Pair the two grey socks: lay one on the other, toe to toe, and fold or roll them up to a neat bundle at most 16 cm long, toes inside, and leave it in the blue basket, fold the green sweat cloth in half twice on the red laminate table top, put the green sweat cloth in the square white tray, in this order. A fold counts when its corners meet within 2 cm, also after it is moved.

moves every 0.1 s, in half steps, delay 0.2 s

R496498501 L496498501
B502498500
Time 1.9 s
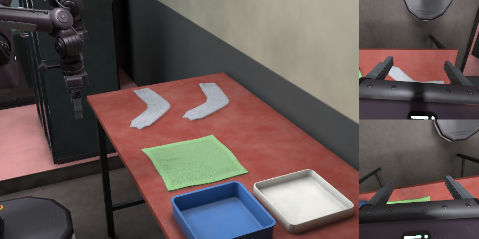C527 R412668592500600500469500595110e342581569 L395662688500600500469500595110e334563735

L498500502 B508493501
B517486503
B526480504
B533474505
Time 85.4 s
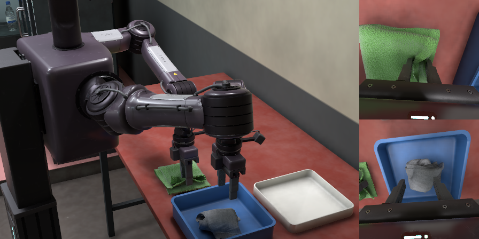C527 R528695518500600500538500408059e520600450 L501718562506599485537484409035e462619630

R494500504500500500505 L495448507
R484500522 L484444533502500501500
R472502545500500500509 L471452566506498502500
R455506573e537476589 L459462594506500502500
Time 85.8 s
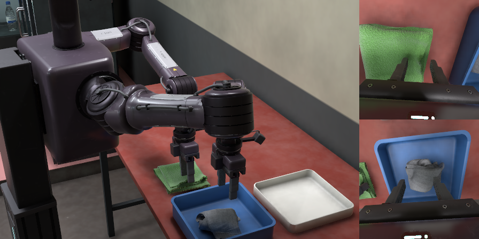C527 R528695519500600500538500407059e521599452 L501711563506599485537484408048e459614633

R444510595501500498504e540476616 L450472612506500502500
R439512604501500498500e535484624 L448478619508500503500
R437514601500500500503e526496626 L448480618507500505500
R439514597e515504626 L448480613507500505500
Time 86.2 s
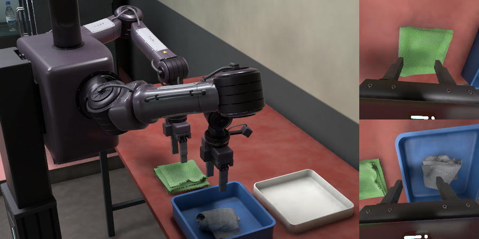C527 R520697533500600499538499408072e527595468 L493704581505599489538488408067e449608644

R438516599e505510625 L448482613508500503500
R438518599503500499500e493516623 L449486616509500503500
R441520596e485520616 L450486614509500505500
R450522582 L457488599507500505500
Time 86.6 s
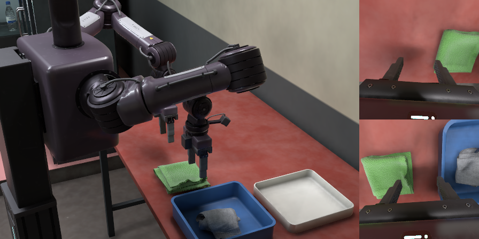C527 R507700555500600499538499407075e531595496 L483700607502600495538494408067e429604655

R462524561 L465490577506500502500
R481516529 L480494540
R495504507 L495496509
L501498496
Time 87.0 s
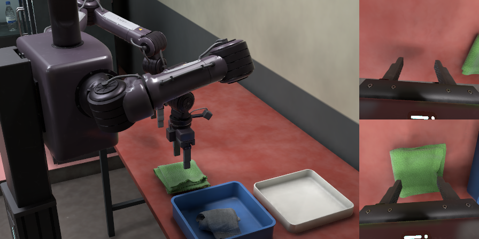C527 R496705574501600499538499407075e527600517 L473697629500600499538499408067e411603660

hold
hold
hold
R497520497
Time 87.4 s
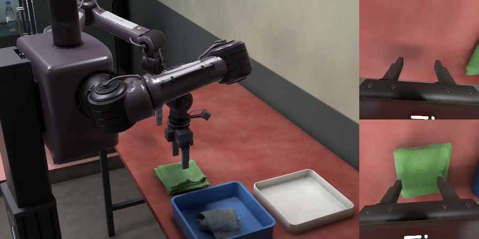C527 R496706575500600500538500407075e527601519 L473697630500600500538500408067e410603660

R496542492
R496552492
R498548495
R497538497
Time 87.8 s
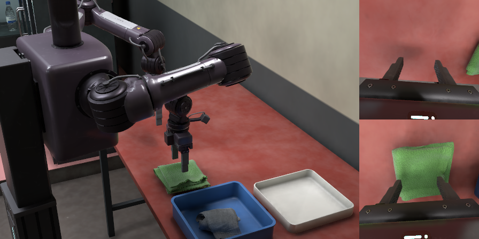C527 R495711574501600500538500408075e527603520 L472697631500600500538500408067e410603660

R497526497
hold
R498510495499500502490
R498510495499500502490
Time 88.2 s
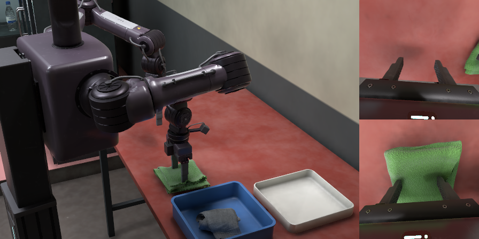C527 R495719574501600501538500408075e527609521 L473697630500600500538500408067e410603660

R499508496497500501490
hold
R498508495
R497508497498500499490
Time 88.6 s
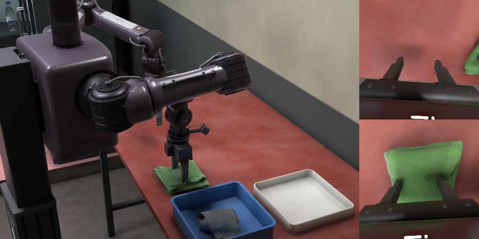C527 R495719574500600501538501408073e527609521 L473697630500600500538500408067e410603660

R497504497500500500490
R497504497500500500490
hold
hold
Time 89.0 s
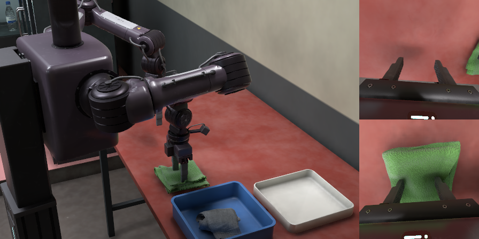C527 R495719574500600500538500408065e527609521 L473697630500600500538500408067e410603660

R499506496500500500490
R499506496500500500490
R499504496499500502490
R499504496499500502490
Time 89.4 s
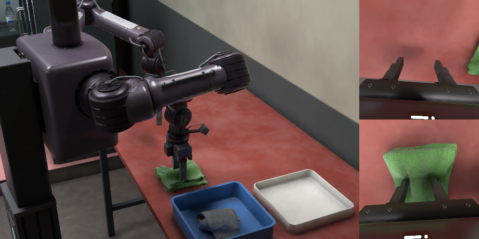C527 R495719574501600500538500408046e527609522 L473697631500600500538500408067e410603660

R499506496500500500490
R499506496500500500490
R499504496500500500490
R499506496500500500490
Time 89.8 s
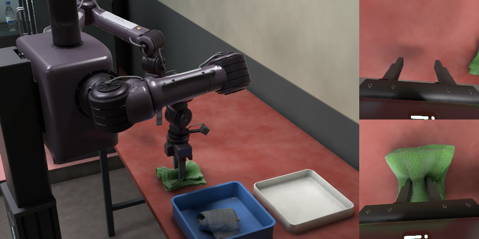C527 R495719574500600500538500408029e527609522 L473697630500600500538500408067e410603660

R499506496500500500490
R499506496500500500490
R499506496500500500490
R499508496500500500490
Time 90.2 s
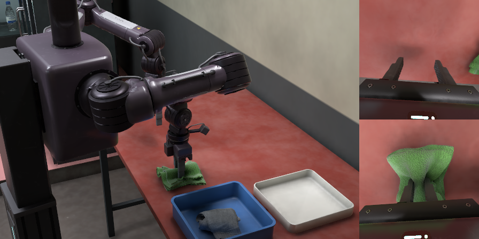C527 R495719574500600500539500408019e527609522 L473697630500600500538500408067e410603660

R499508496500500500491
R499508496500500500491
R499508496499500502491
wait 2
R508472490e502476488
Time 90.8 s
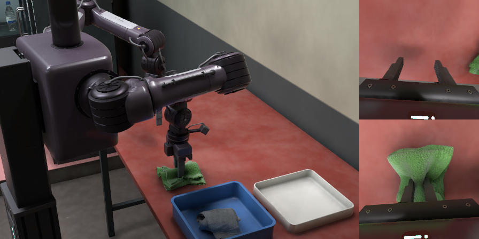C527 R495719574500600500539500408019e527609521 L473697630500600500538500408067e410603660

R520438484e504452472
R543420475500500500491
R563418465500500500491
R581430456500500500492
